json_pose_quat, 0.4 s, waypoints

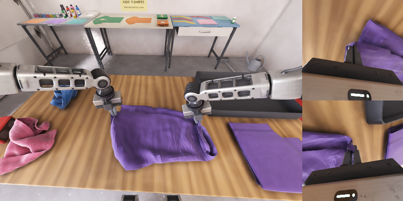R 420 -234 34, -1 -37 -93, -3 -93 37, 5. L 450 186 58, 0 0 -100, 19 -98 0, 2. Base. Head 0 48. Camera 119 0 519, 67 0 -74, 0 -100 0
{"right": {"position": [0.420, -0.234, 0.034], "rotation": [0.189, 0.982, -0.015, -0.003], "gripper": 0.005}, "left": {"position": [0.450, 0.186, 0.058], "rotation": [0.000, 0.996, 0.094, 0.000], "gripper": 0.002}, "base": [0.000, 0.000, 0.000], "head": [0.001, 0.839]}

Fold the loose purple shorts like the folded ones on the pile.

{"right": {"position": [0.419, -0.233, 0.034], "rotation": [0.189, 0.982, -0.016, -0.003], "gripper": 0.004}, "left": {"position": [0.481, 0.166, 0.093], "rotation": [-0.001, 0.994, 0.105, -0.002], "gripper": 0.001}}
